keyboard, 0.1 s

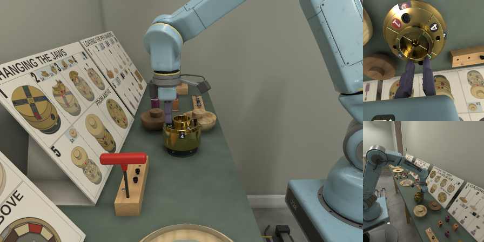R -36 252 601, 0 100 0, 2 0 -100, 17. Camera 350, 0 40 92, 100 1 0

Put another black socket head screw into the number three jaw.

> a3 r14 s9 e1
